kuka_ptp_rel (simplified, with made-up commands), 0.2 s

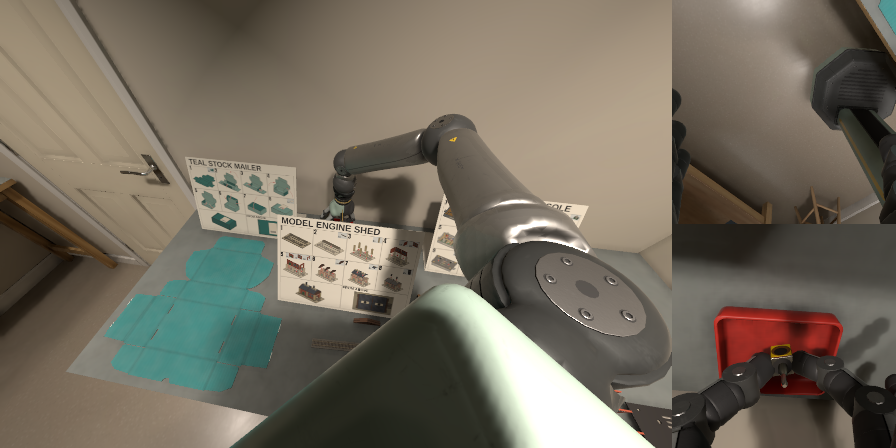R joints 90 45 -123 74 -53 4 63, 601 -397 57, 10 -1 -99, 52 86 4, 8, tips 0 -15 144, 23 83 143, 0 11 146, -23 79 145. L joints 12 146 -25 128 -48 37 -146, 318 483 384, 0 0 -100, 0 -100 0, 126, tips 0 76 145, 23 -74 147, 0 -74 147, -23 -74 147. Torso joints 866. Base. Head -34 49. Camera 119 -44 740, 54 -37 -75, -57 -82 0

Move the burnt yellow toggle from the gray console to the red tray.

R: PTP_REL {A1 -1.47, A2 -0.59, A3 0.08, A4 -1.20, A5 1.07, A6 -0.12, A7 -0.27}
R: GRIP(0.0)
L: PTP_REL {A1 0.07, A2 0.02, A3 -0.05, A4 0.04, A5 0.00, A6 0.00, A7 -0.02}
